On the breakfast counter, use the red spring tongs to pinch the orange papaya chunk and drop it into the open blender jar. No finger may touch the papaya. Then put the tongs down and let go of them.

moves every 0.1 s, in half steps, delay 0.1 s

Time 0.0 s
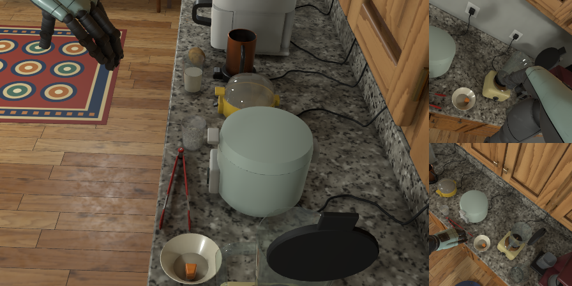C540 R456597417503600506597499475096t515488623i521606624m504606625r487607622l472604602e371613378

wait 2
Ri501500500r500489501l500498501
Ri502500500m501500500r500458494l502476507
Rm502500500r502436467l506446496
Rm502500500r503449447l507439468
Ri501500500r502476456l504462454
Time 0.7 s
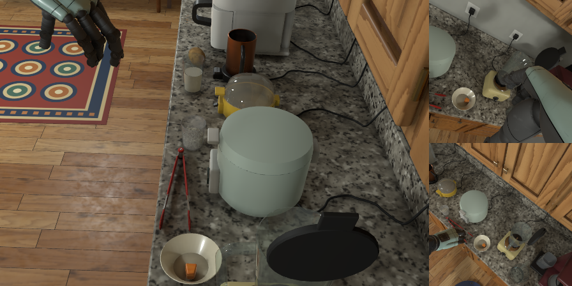C540 R456597417503600506597499475096t515488623i523605624m505606625r488551603l476563606e371613378

Rl502488463
Rl500500483
Rr500501495l501500494
Rr500500498e503498492
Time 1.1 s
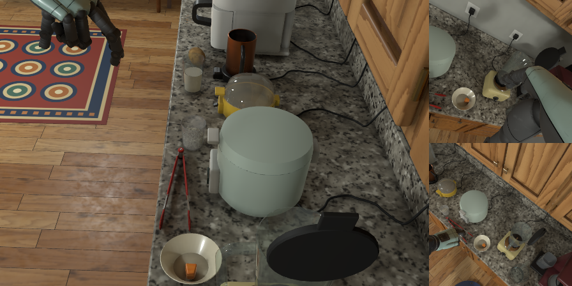C540 R456597417503600506597499475096t515488623i524605624m506606625r490539570l478539561e371613378

Rr500500498e510496478
Rr500500498e517494467
Rr500500498e519494467
Re519494470
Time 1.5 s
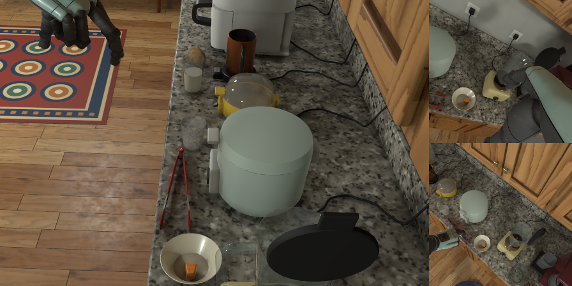C540 R456597417503600506597499475096t515488623i524605624m506606625r490540567l479539559e373612373

Re519496473
Re519496476
Re516498478
hold
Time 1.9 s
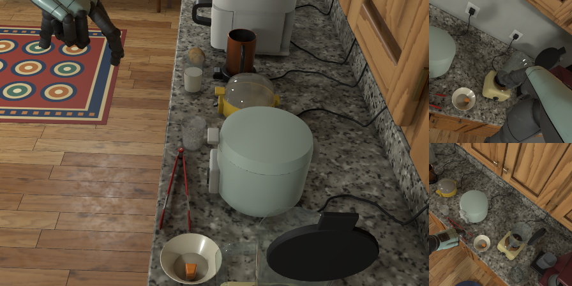C540 R456597417503600506597499475096t515488623i524605624m506606625r490540566l479539559e376611370

Re514498485
hold
Rr500501500e515498484
hold
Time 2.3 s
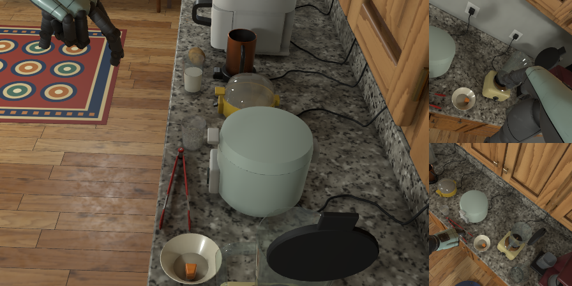C540 R456597417503600506597499475096t515488623i524605624m506606625r490540566l479539559e378611367

Re514498485
hold
Re512500490
hold
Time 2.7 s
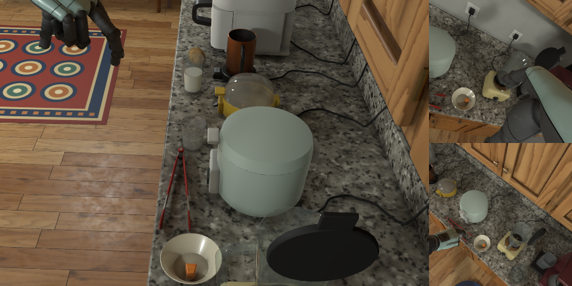C540 R456597417503600506597499475096t515488623i524605624m506606625r490540566l479539559e380611364

Re511500491
hold
hold
Re509500492
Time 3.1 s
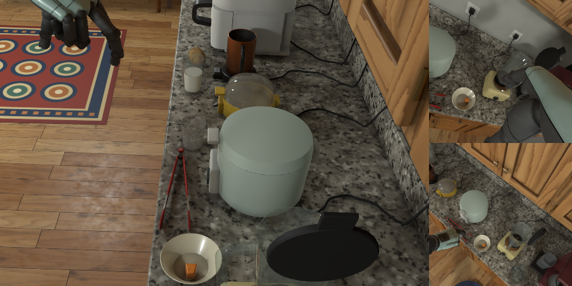C540 R456597417503600506597499475096t515488623i524605624m506606625r490540566l479539559e382611363

hold
hold
R505520512496498501500t500505501i500493501m500494500e509500492
R511540525493498501500t500512501i500485501m500488500
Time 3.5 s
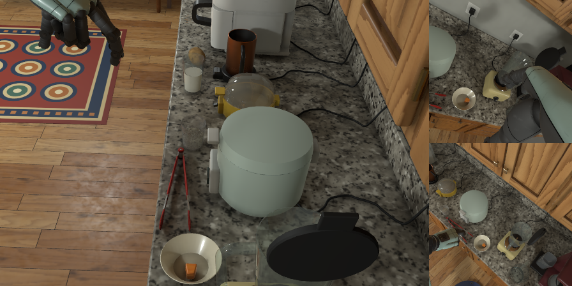C540 R456597417503600506597499475096t515488623i524605624m506606625r490540566l479539559e383611362

R517566544489496502500t500512501i500486501m500488500
R522582553486496502500t500513500i500489500m500488500
R525594560483494502500t500512500i500489500m500488500
R527598564483494502500t500513500i500490500m500488500
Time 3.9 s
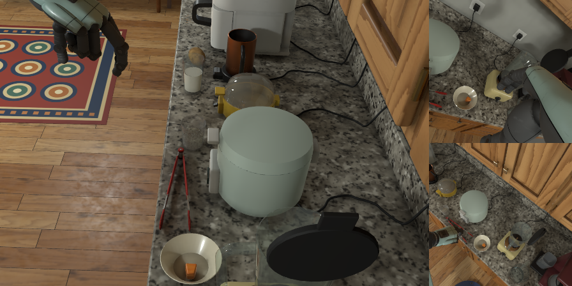C540 R459609424502600498597498477072t515503624i524588626m506591625r490540566l479539559e385611363

R527600564483494502500t500505500i500499500m500498500
R528602566481494503500t501518498i499493499m500492498r500500498l500501498
R525602566483492504500t500503500i500497500m500497500r500500499l500501500
R526602567483492504500t501517498i499489499m500489499r500500498l500500499
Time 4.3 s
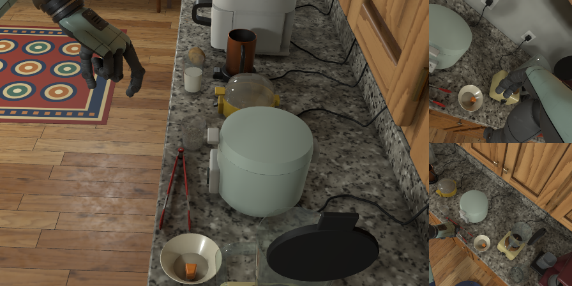C540 R464628436500599487598497482048t516518624i523580625m506581624r490540565l479539558e390610369

R527602564483494502500t499495501i501501500m500500501r500500501l500500501
R527602564483494502500
R527602564483494502500t499491501
R527602564484494503500m500501500
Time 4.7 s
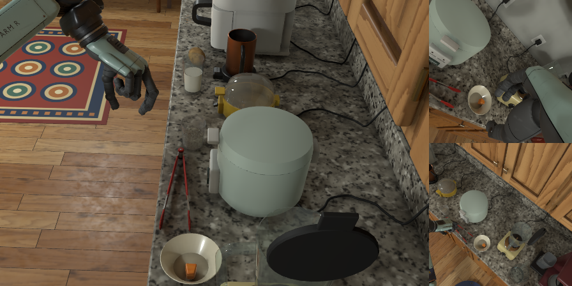C540 R468645446500597477599497486044t515519624i524577625m506578625r490540566l478539559e395611377

R525602566483494502500
R527602564483492502500
R527602564481492503500
R527602564481494503500
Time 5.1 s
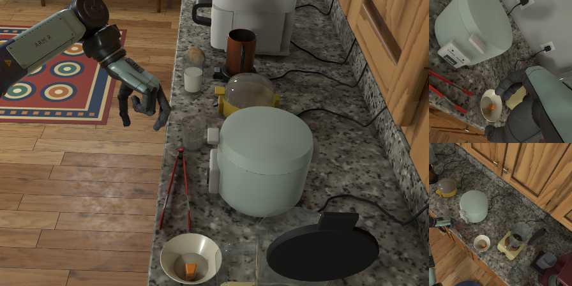C540 R473664458499594466599497490050t515515625i524579625m506579625r490540566l478540559e403614390

R528602566483494502500
R532602565483494502500
R536598564484492503500
R544592560484494503500
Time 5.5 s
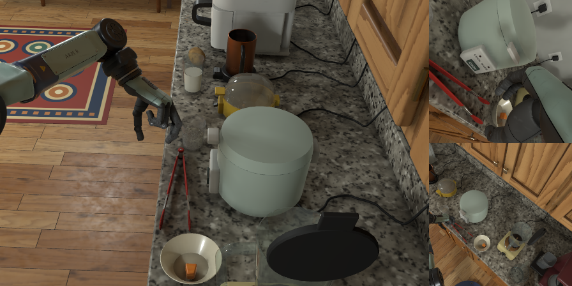C540 R478683470499589455600498495050t515515625i524579625m506579625r490540566l478540559e411622406

R547580554486494502500
R546570547486494502500
R540552537490496501500e536554551
R532540528493496501500
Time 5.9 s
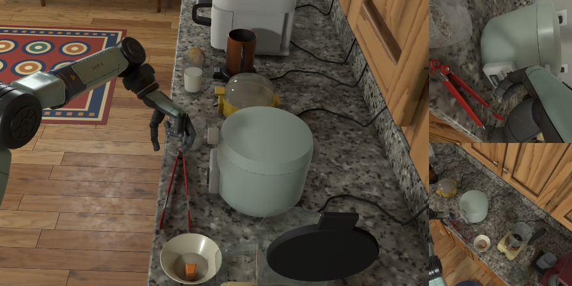C540 R487698480500584446600500499050t515515625i524579625m506579625r490540566l478540559e419633421

R519522516
R508510506
hold
hold
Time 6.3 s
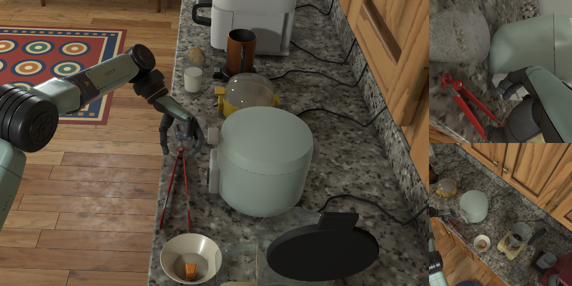C540 R491703484500582443600500500050t515515625i524579625m506579625r490540566l478540559e423639426

hold
R502520499t500501500
R500540497499502498500t501507499i499497500m500497500r500500499
R500558497t500502500i500497500r500499500
R499558498t501509499i500496500m500496499r500500499
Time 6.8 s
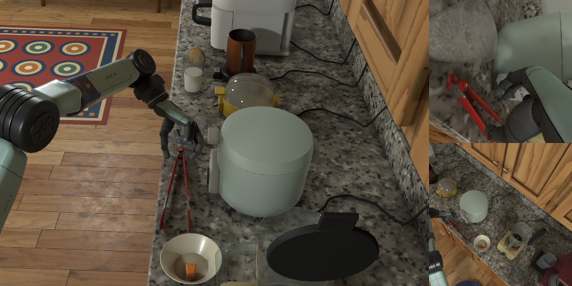C540 R491708483500582443600500500045t515518624i524578625m506578625r490540566l478540559e423639426

R500550497t500498500i500499500m500499500r500500501
R499536498t500498500
R500520500
hold
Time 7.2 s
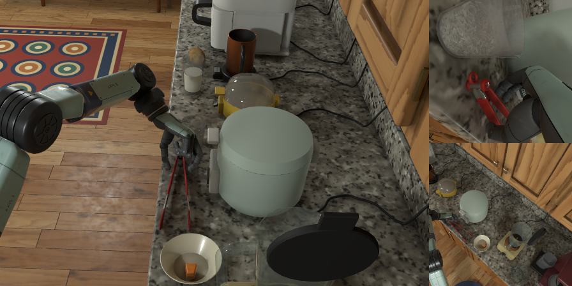C540 R491717483500582442600499499043t515518624i524576625m506576625r490540566l478540559e424642429

R500502500
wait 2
Rt500505500i500495500m500495500
hold
Rm500495500
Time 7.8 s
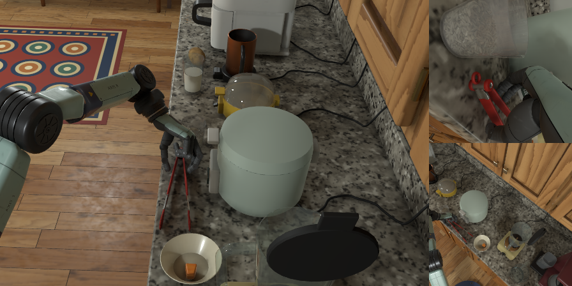C540 R491717483500582443600499499039t515520624i524574625m506574625r490540566l478540559e424642429

Rt500504500i500496500m500495500
Ri500496500m500495500
Rt500504500i500496500m501500500
Rt500504500i500496500m500502500
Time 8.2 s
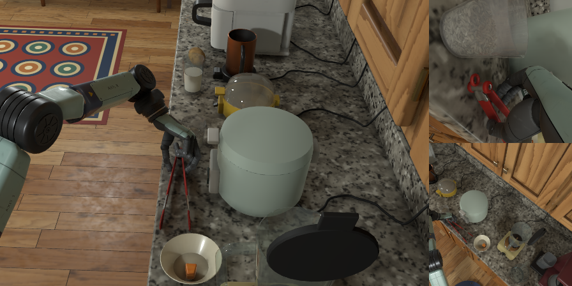C540 R491717483500582443600499500030t515524624i523568625m506569625r490540566l478540559e424642429

Rt500499500i500496500m500502500
Rt500501500i500499500m500499500
Rt501514497i499494498m500492498r500500498l500500499
Rt503528491i498489496m500486495r500500497l500500497
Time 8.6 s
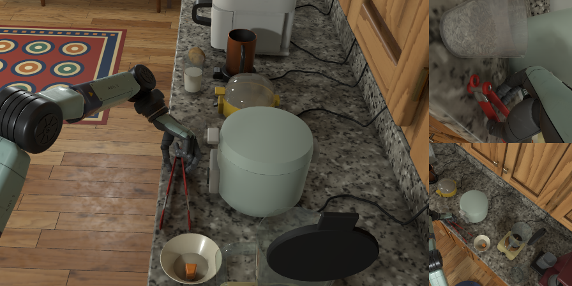C540 R491717483500582443600499499029t515524625i524566625m506570625r490540566l478540559e424642429

Rt504535486i498484494m499484493l501500497
Rt503529488i498484495m499486494r500500497
Ri498484495m499487496r500500497l501501498
Rt503521491l501501498
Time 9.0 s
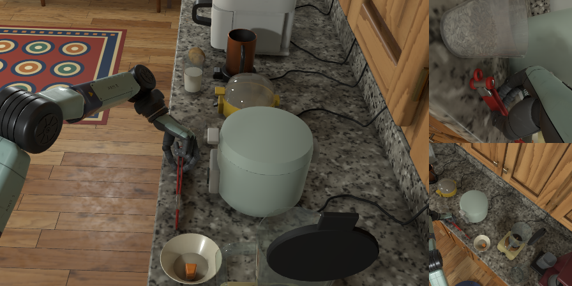C540 R491717483500582443600499500008t515538621i523561624m506562623r490540563l479540556e424642429

Rt503519492m500488496r500500497l500500498
Rt502514495i499490497m500493497l500500498
Rr500501497l500500498
R500498500r500501497l500501498
R499488498505502496500t502518494i499488496m499491497l500501498
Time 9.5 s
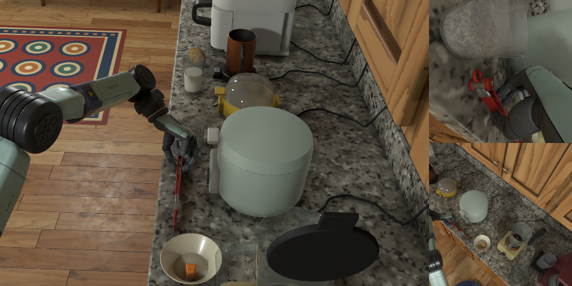C540 R491717483500582443600499500009t515536622i523560624m506560624r490540559l479540553e424642429

R497474497509502489500
R498458494516504481500r500501499l500501499
R496448493520504475500
R495440488524508469500t502522491i497487495m500489495e467456462
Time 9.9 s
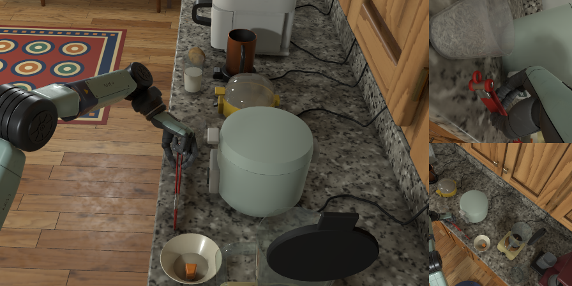C540 R491712482506585448600492497009t515536623i524559625m506560624r490541557l478542551e419636425

R494438484525510468500t503526489i497485494m500488494r499501499
R496438480525514468500t504529486i497484493m499486493
R493440477526514469500r499501499
R495444473529516470500i497482493m499485493
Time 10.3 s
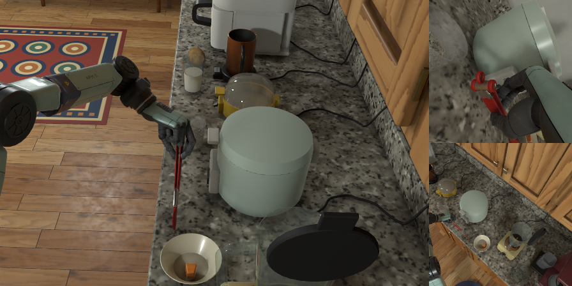C540 R490702480519590460596475489008t515536623i523559624m506560624r490542556l478542551e415630419

R495446470529516470500
R494452468529516472500
R495454467530516474500
R496456464532518475500
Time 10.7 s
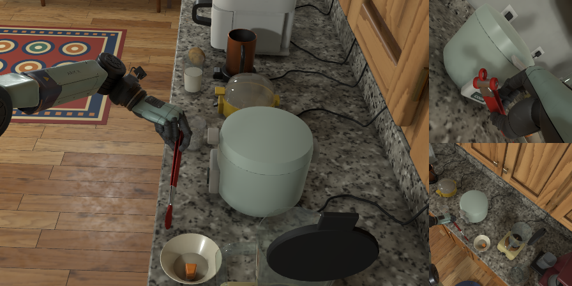C540 R490692476533591475588460474008t516536623i522559625m506559625r489543556l478542551e408624412

R496456461530518477500
R494456460530520477500
R495450457530520477500
R496440456531522478500t502529486r500501500
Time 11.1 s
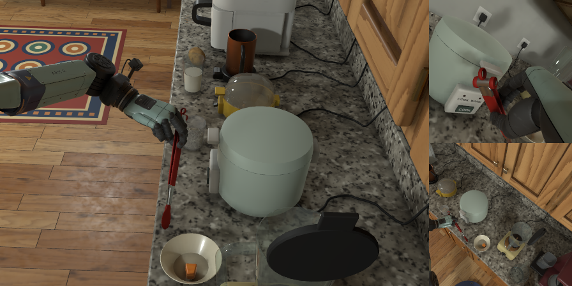C540 R490684469545588489577455455008t516536623i522559625m506559625r489543556l478542551e403619404

R498430452531524481500
R501422443531524481500
R505418432530524482500
R513420417531526484500
